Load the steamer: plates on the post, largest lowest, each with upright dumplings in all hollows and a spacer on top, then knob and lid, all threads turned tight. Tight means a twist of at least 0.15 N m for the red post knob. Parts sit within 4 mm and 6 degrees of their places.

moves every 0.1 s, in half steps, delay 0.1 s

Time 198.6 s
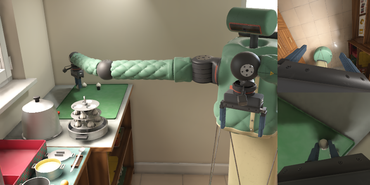C522 R380704804501600500440500580030e448642698 L575635485500600500416500554110e700599471

R508420475
R513424456
R514440426e481484413
R518456406e485486393
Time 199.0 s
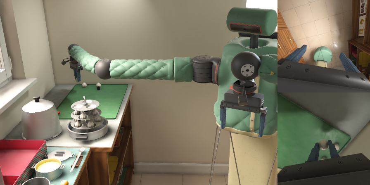C522 R382688792500600500440500580030e446638686 L575635485500600500416500554110e700599471

R522466392
R523470393
R522470390
R523472393
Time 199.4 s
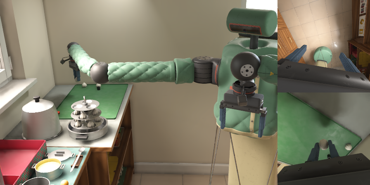C522 R387682769500600500440500580030e444636661 L575635485500600500416500554110e700599471

R523472393
R523472389e513498387
R523472389e519494387 Le488502497
R525472389
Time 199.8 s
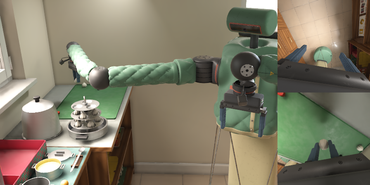C522 R390677749500600500440500580030e446634638 L575635485500600500416500554110e700598471

R525472389
R522468390
R522472392
R522472392
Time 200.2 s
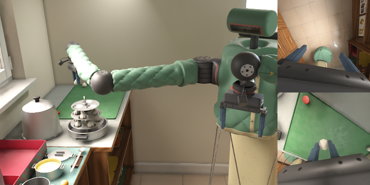C522 R395672726500600500440500580030e453634617 L575635485500600500416500554110e700599471

R522470390
R524470391e548490403
R523470389e558450398
R522470392e559450407
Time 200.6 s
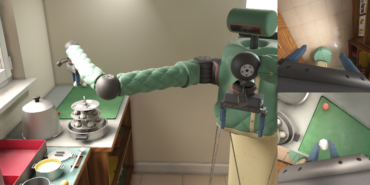C522 R399667703500600500440500580030e462629597 L575635485500600500416500554110e700598471

R522468390e563472407
R524470391
R522472392
R522476392
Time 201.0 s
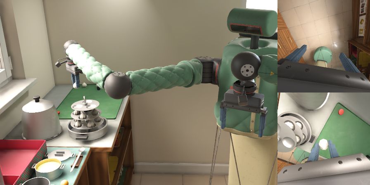C522 R404661680500600500440500580030e475625579 L575635485500600500416500554110e700598471

R523476389e570498422
R524478391e579460426
R523478395e582458429
R521480399e575484437
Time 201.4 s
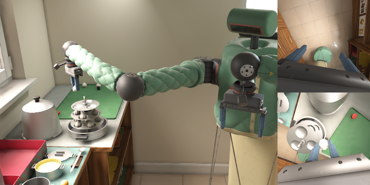C522 R408657653500600500440500580030e490618564 L575635485500600500416500554110e700598471

R518486412
R514490428
R511492451
R508494469
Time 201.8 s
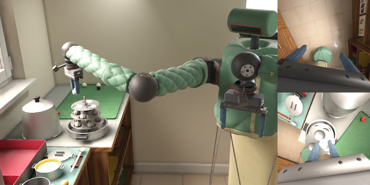C522 R411655640500600500440500580030e501618556 L575635485500600500416500554110e699598471

R505494483
hold
hold
R502498501
hold
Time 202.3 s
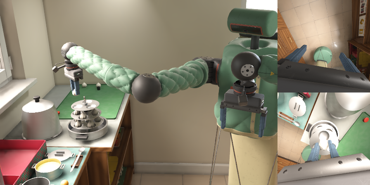C522 R411655638501600500440500580030e502618555 L575635485500600500416500554110e700598471

hold
R501496503
hold
R500496504
hold
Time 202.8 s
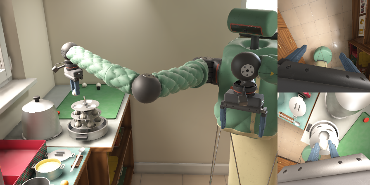C522 R411655638501600500440500580030e502618555 L575635485500600500416500554110e700598471

R500498504
hold
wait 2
R502504501
R502516501
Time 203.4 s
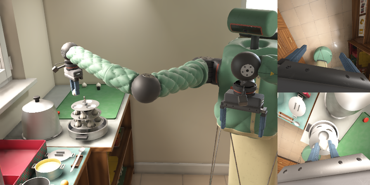C522 R411655638501600500440500580030e502619555 L575635485500600500416500554110e700598471

R502534501499500502500
R502548501
R502552501e506532491
R502548501
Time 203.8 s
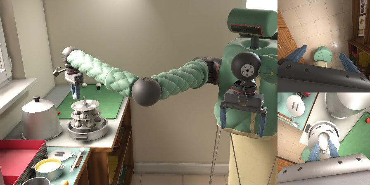C522 R411665638500600500440500580030e502624554 L575635485500600500416500554110e699598471

R502536501
R501526503
R501518503
R502512501500498500515
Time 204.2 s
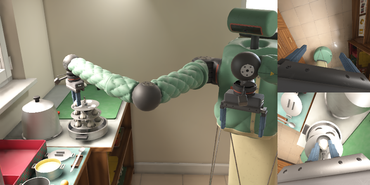C522 R411671638500600500440500580030e502627554 L575635485500600500416500554110e700598471

R502506501
hold
hold
hold
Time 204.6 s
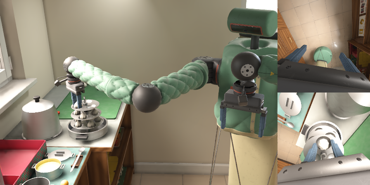C522 R411673638500600500439500579045e502628554 L575635485500600500416500554110e700598471

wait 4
R503498499
hold
hold
R501496503
R501494503
R501486503
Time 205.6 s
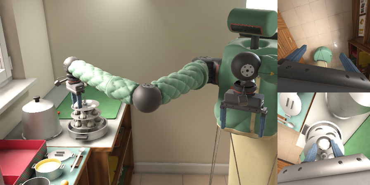C522 R411673638500600500439500579045e502628554 L575635485500600500416500554110e700598471

R501472503
R502448505
R502430512500500500503
R502434533e488466513
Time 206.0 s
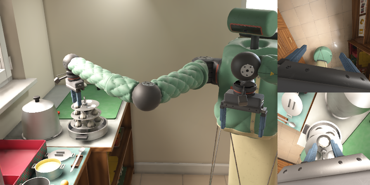C522 R411666638500600500439500579045e502623555 L575635485500600500416500554110e700598471

R503448557500496500500
R502464587500494500500
R503478605500492500500
R503486616500490500500
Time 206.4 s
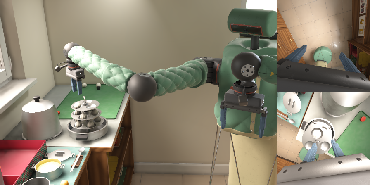C522 R411656652500600500437500577048e493617562 L575635485500600500416500554110e700598471

R503486616500490500500e444484555
R503484616500492500500e445482558
R505484616500492500500e446484560
R506484614502490501500
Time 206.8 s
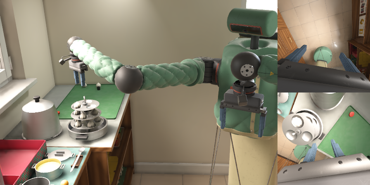C522 R412653679500600500431500572048e480612576 L575635485500600500416500554110e700598471

R506484614502490501500
R504484614499492502500
R505484616499492502500
R505488616500490500500e454486577
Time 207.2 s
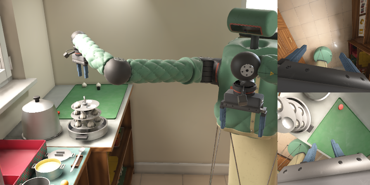C522 R412651700500600499427500568048e468608593 L575635485500600500416500554110e700598471

R506492614502490501500e457488580
R506502614502492501500e458494582
R505514612500492500500
R506528610500490500500
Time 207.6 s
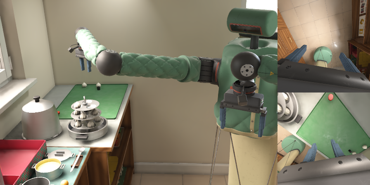C522 R413651724500600500422500563048e459605613 L575635485500600500416500554110e700599471

R504538607502490501500
R504546603502490501500
R505550601502490501500e472516581
R506552599499492502500e475518578
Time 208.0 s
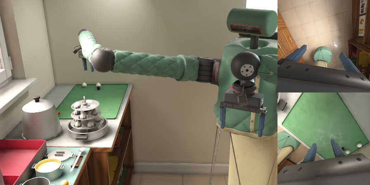C522 R413661747500600500418500557048e452608631 L575635485500600500416500554110e700599471

R507552602499492502500e477520585
R506554604500492500500
R505554601502490501500
R504552598502490501500
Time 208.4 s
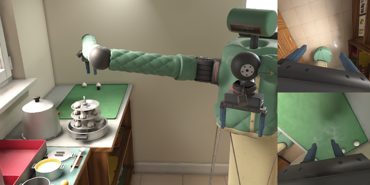C522 R413674771500600500414500551048e447612651 L575635485500600500416500554110e700599471

R504552598501492503500
R505554601499492502500
R506552599500492500500
R506554599502490501500e501526593
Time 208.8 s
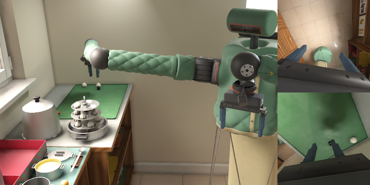C522 R414684788500600499411500546048e445618672 L575635485500600500416500554110e700599471

R505550595501490503500
R504542581501492503500
R504532564502494501500
R503522546
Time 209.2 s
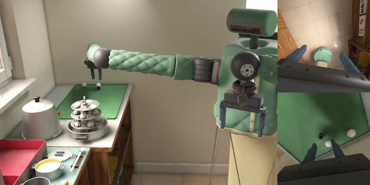C522 R414695807500600500409500541048e447623689 L575635485500600500416500554110e700599471

R503512529500498500500
R502506516
R501500507
R503498503
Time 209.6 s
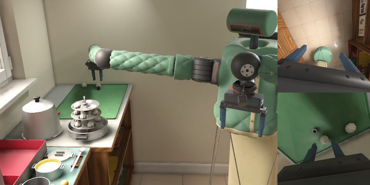C522 R414698813500600500408500539048e448625694 L575635485500600500416500554110e700599471

hold
hold
hold
R502504501
R504512501
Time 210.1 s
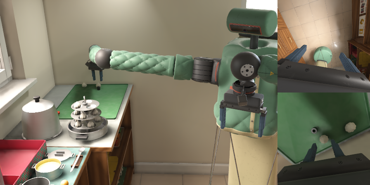C522 R414699813500600500408500539048e448625694 L575635485500600500416500554110e700599471

R503526503
R505534504499498502500
R503536503
R504530501502500501497
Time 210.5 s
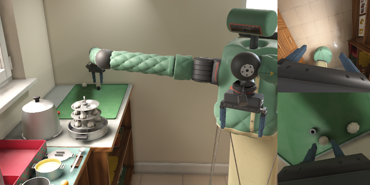C522 R415705814500600500408500539048e448626696 L575635485500600500416500554110e700599471

R502520501502500501496
R503510499500500500500
R502502501500500500497
hold
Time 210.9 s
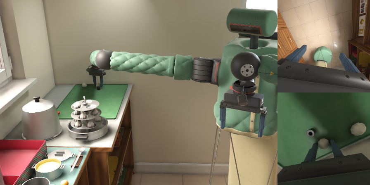C522 R415710814500600500408500539041e448627696 L575635485500600500416500554110e700599471

R502498501
R503498499500500500497
hold
R502496501500500500497
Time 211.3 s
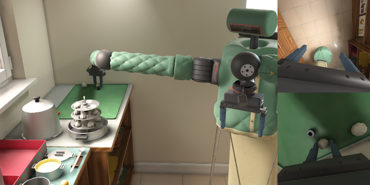C522 R414710814500600500408500539038e448627696 L575635485500600500416500554110e700599471

hold
R502496501500500500497
hold
hold
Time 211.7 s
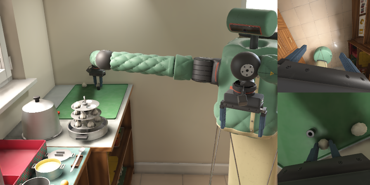C522 R414710814500600501408500539034e448627696 L575635485500600500416500554110e700599471

hold
R504486501499500502497
R504470500499500502496
R503448499
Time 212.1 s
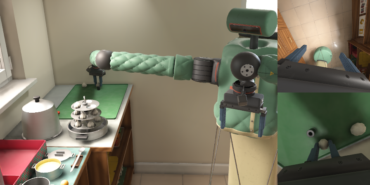C522 R415707814499600500408499539031e448627696 L575635485500600500416500554110e700599471

R502428494e498482484
R504422480e496478468
R505424461e493474454
R504440435
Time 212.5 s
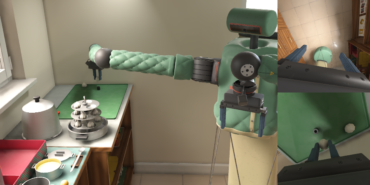C522 R415693809499600500408499539030e447622689 L575635485500600500416500554110e700599471

R505454412
R506466399
R506470393
R507472391
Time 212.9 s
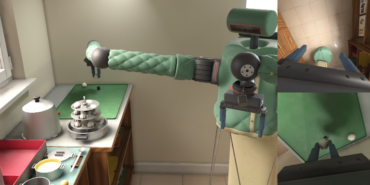C522 R415685789499600501408499539030e445617668 L575635485500600500416500554110e700599471

R508474393
R509474392e510484390
R507472391e515480392
R506472393
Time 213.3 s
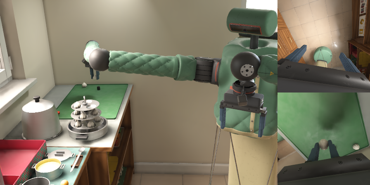C522 R417680767499600501408499539030e448613646 L575635485500600500416500554110e700599471

R507472391
R508472393
R507472395
R506472393e536492394
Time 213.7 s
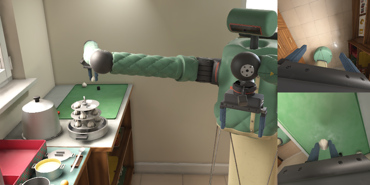C522 R418675743499600501408499539030e453610624 L575635485500600500416500554110e700599471

R506472395e540490400
R507472391e545494397
R508472393e548498401
R506472393
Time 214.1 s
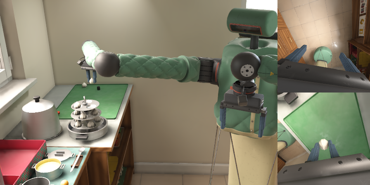C522 R419670721499600501408499539030e462607604 L575635485500600500416500554110e700599471

R507472395
R506472393
R506472393
R506472393e565502414
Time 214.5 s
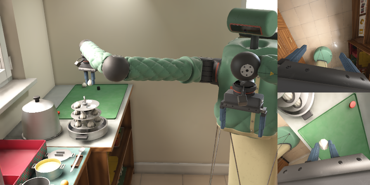C522 R419665698499600501408499539030e474607585 L575635485500600500416500554110e700598471

R507472395e566500421
R507472395e570500422
R506474393
R507474397
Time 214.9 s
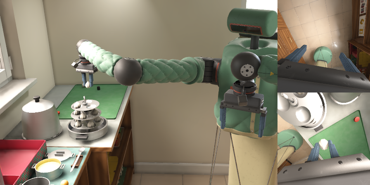C522 R420660675499600501408499539030e488606570 L575635485500600500416500554110e699598471

R506476403
R506478416
R505484433
R505488455
